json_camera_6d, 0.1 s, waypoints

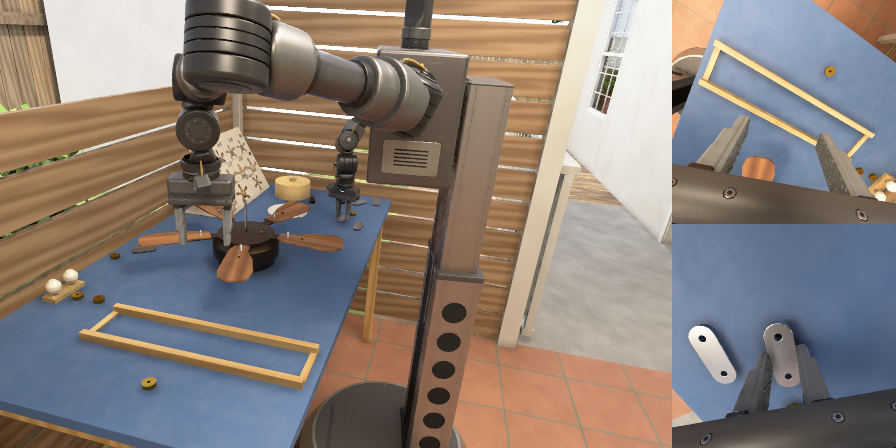R 26 -31 1755, -6 92 39, -90 -22 39, 26. L -247 26 856, -6 92 39, -100 -3 -8, 70. Base. Camera 1436, 6 -92 -39
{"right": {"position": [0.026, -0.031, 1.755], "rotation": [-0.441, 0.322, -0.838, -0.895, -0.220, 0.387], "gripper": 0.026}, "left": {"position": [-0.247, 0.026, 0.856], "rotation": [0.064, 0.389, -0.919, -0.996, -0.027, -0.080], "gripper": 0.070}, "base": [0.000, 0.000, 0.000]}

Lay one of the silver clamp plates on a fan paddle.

{"right": {"position": [0.017, -0.054, 1.722], "rotation": [-0.439, 0.329, -0.836, -0.896, -0.222, 0.384], "gripper": 0.015}, "left": {"position": [-0.246, 0.026, 0.856], "rotation": [0.063, 0.390, -0.919, -0.996, -0.027, -0.080], "gripper": 0.070}, "base": [0.000, 0.000, 0.000]}
